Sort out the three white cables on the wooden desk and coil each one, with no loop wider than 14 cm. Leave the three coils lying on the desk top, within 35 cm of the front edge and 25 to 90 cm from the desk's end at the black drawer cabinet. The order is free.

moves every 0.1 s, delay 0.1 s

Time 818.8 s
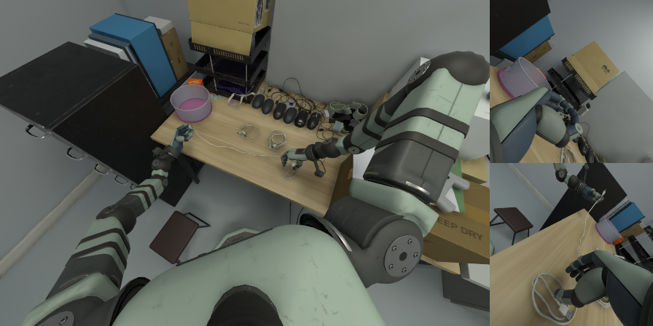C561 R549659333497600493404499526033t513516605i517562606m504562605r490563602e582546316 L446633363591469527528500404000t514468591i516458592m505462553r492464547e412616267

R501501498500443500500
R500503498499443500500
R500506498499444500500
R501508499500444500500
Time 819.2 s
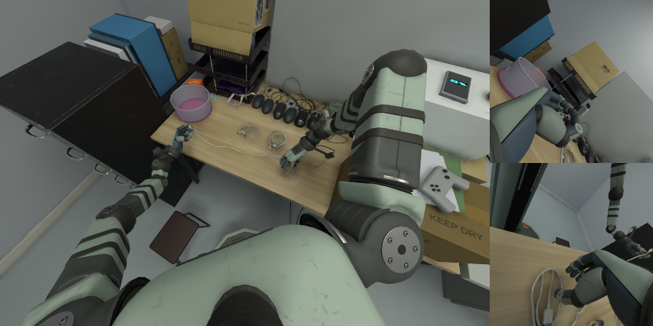C561 R550660333503600492416499445033t513516605i517562606m504562605r490563602e564551325 L446633363591469527528500404000t514468591i516458592m505462553r492464547e412616267

R501508499500447500500
R500507499500460500500
R500505498500474500500
R501505498501480500500 L501498498
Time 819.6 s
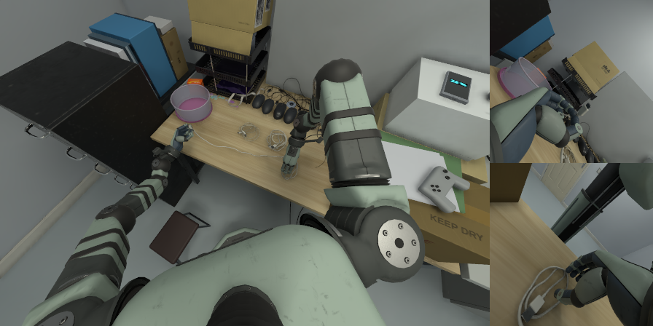C561 R551663333507600495463498407033t513516605i517562606m504562605r490563602e545557328 L446633363591469527528500404000t514468591i516458592m505462553r492464547e412615267

R501504499501482500500
R500503499500488500500
hold
hold
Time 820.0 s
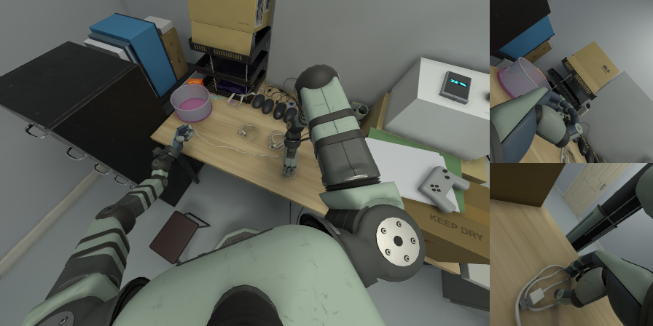C561 R551664334508600497481498402033t513516605i517562606m504562605r490563602e538559328 L446632363591469527528500404000t514468591i516458592m505462553r492464547e412615267

hold
hold
R500502500500498500500
R501504501500497500500
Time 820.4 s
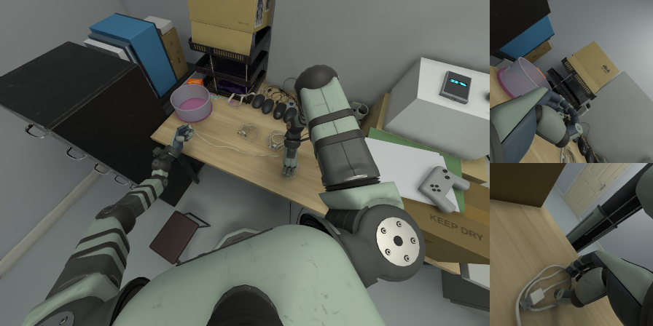C561 R551665334508600497481498402033t513516605i517562606m504562605r490563602e538559328 L446632363591469527528500404000t514468591i516458592m505462553r492464547e412615267

R501505501
R501505501501499500500
R500506499
R500506499500499500500
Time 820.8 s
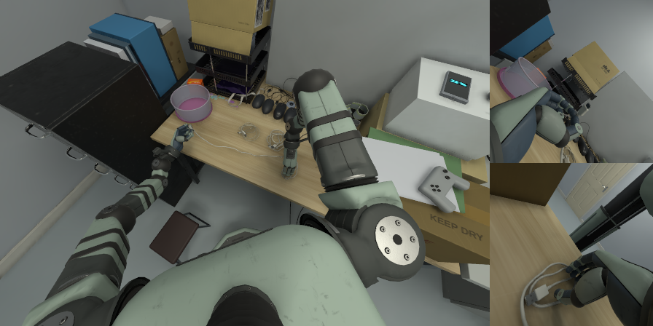C561 R551668334508600497484499401033t513516605i517562606m504562605r490563602e537562328 L446632363591469527528500404000t514468591i516458592m505462553r492464547e412615267

R500505499
R500503499500502500500
R499501498500510500500
R498500497500519500500
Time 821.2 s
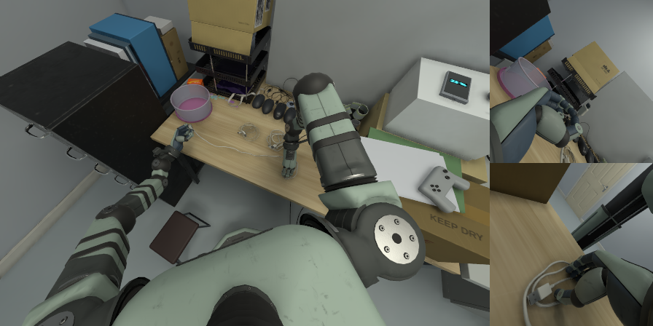C561 R551669334508600497478498402033t513516605i517562606m504562605r490563602e540563329 L446632363591469527528500404000t514468591i516458592m505462553r492464547e412615267

R498500497500527500500m499500500 L501499498
R497500497500533500500e542495499 L503500498499499501500
R497499498500539500500 L505500498497499501500
R496499498500543499500m499501501 L506501497495499500500
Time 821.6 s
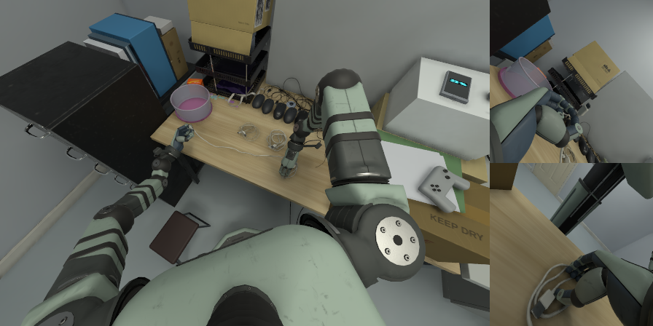C561 R550669333505600493436498423033t513516604i517562606m503562605r490563602e557560328 L447632363591470528529498404000t514468591i516458592m505462553r492464547e410614267

R496499497500544499500 L507502496494498500500
R496499497501544500500 L508503496493498501500
R496500498501544500500m500501501 L508503496493498501500
R497500498500544500500 L508504496493498501500
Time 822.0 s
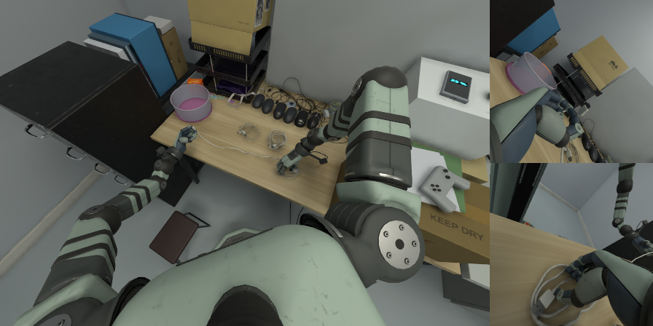C561 R548669332501600492402499479033t513516604i517562606m503562605r490563602e574557324 L451634362591474533531489406000t514468591i516458592m505462553r492464547e404610265

R497499498500544500500 L509505496493498501500
R497500499500545500500 L509504496492498501500
R497500500500545500500m500501500e529502484 L511505496491497501500
R498499500500544499500 L511504496491497501500
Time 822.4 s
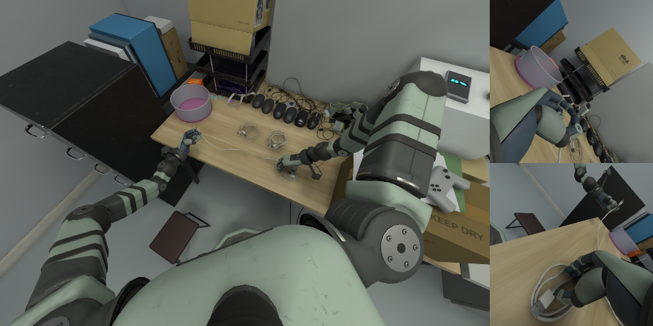C561 R546669332495600493410499544033t513516604i517562606m503562606r490563602e587556317 L455637361590480539535478409000t514468591i516458592m505462553r492464547e401607265

R499500500500544499500 L513505495491497501500
R499500500500545500500 L513506495490497501500
R499500500500545500500 L512505496490497501500
R500500500500543499500 L512505496491497501500
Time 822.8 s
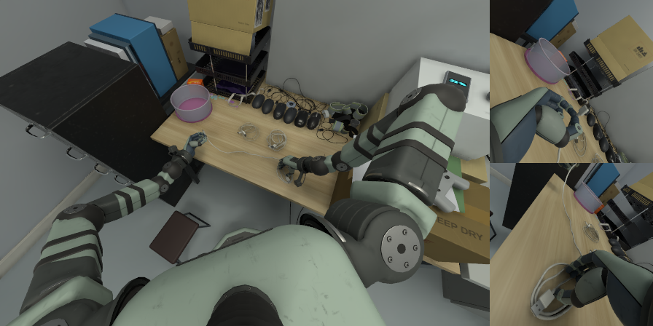C561 R545670332491600496449499586033t513517604i517562606m504562605r490563602e592559314 L459639359588486545539467414000t514468591i516458592m505462553r492464547e399604265

R500499500501535499500 L511505497492498501500
R500500499501526499500e491506508 L510504497492498501500
R500500499500520500500 L508503497494498501500
R500500499500516500500 L506502497496498501500
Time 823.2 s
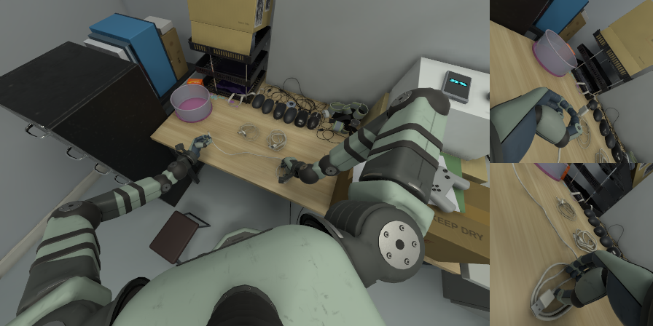C561 R545669333491600501498499600033t513517604i517562606m504563605r490563602e590563316 L464642358587494550543457420000t514468591i516458592m505462553r492464547e398602266

R500500499500513500500 L505501498496499500500
R500500499500512500500 L505501498497499500500
R500500499499511500500m499500500 L504501498497499500500
R501500499500510500500 L504501498497499500500
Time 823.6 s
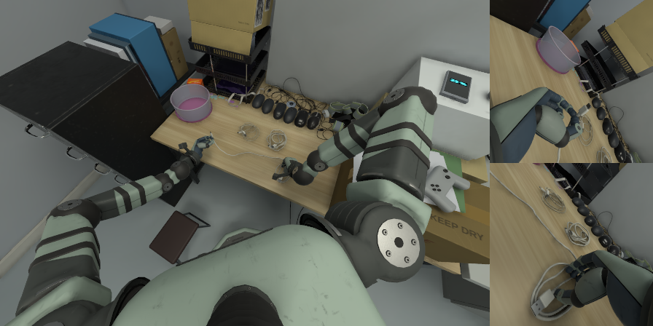C561 R545669333491600502516499599033t513517604i517562606m503563605r490563602e586565319 L467643358586497551544453424000t514468591i516458592m505462553r492464547e398601267

R501501499500509500500 L503500498498499500500
R501500499500509500500 L504501498498499501500
R501500499499510500500 L504501498497500501500
R501501500499512500500 L505501498497500500500
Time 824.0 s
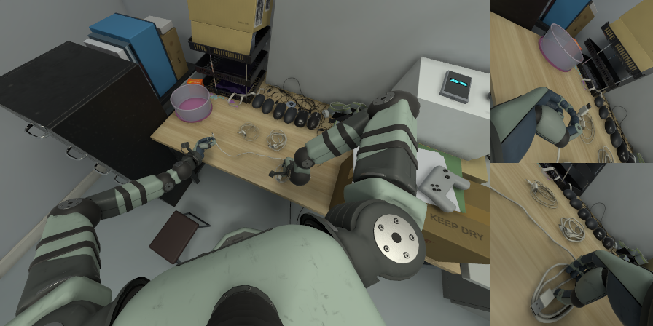C561 R545669333491600503530499595033t513517604i517562606m503563605r490563602e582570321 L468644357585500552545451426000t514468591i516458592m505462553r492464547e399600267

R501501500500513499500 L504501498497499500500
R501501499500514499500m500500501 L505502498496498500500
R500501498499516500500e463504513 L507502498495498501500
R501501498499520500500e458498512 L509502497495499501500
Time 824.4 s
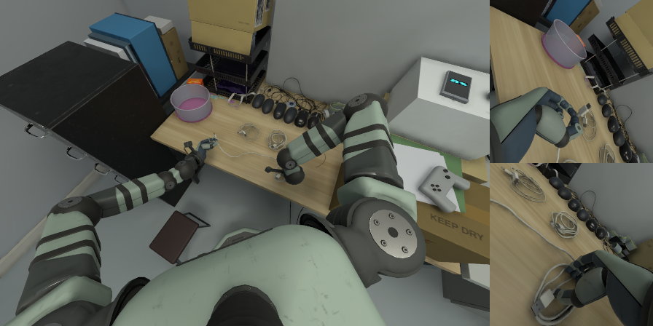C561 R545669334492600505549499587033t513517604i517562606m503563605r490563602e569573326 L471645357584503554547446430000t514468591i516458592m505462553r492464547e399599268

R502502498499526499500m500499500e452495510 L510503497494498500500
R503502498499533499500e449489507 L511504497492497500500
R503502498499540499500e452485504 L513506496490497501500e504499504
R503502498498544499500e459483500 L515505496490497502500e508497509
